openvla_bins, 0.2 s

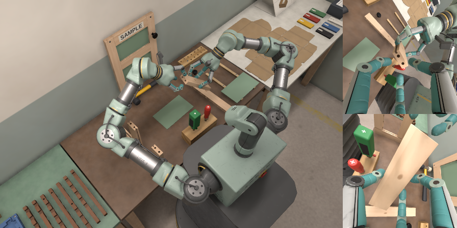R 118 -167 1259, -59 70 40, -51 -71 48, 53, tips 0 -44 147, 22 21 144, -21 20 144. L 38 -155 1157, 62 7 78, 59 -70 -41, 43, tips 0 30 146, 26 -15 146, -26 -14 146. Base. Camera 1233, -3 -54 -84

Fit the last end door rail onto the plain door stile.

128 128 128 128 128 128 68 128 128 128 128 128 128 128 129 128 133 128 139 128 131 133 78 128 128 128 128 128 128 128 128 128 128 128 128
